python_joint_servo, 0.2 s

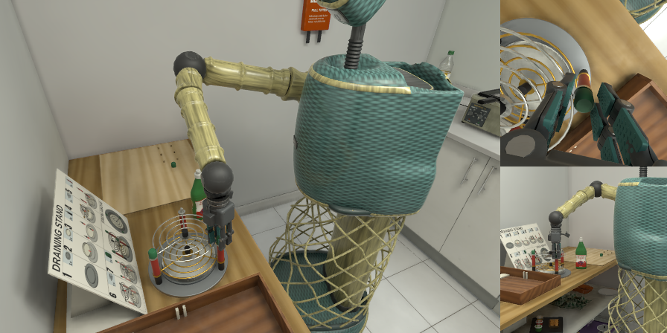R joints 103 -4 72 107 -82 -69 60, 475 289 151, 0 0 -100, -74 68 0, 32. Torso joints 653. Base. Camera 443 948 845, -7 -84 -55, -100 7 2
arm.servo_j([1.800, -0.070, 1.263, 1.868, -1.434, -1.198, 1.048])
arm.gripper.move(0.032)
torso.move(0.653)
base.move(0.000, 0.000, 0.000)

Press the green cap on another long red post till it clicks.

arm.servo_j([1.800, -0.068, 1.263, 1.869, -1.433, -1.197, 1.047])
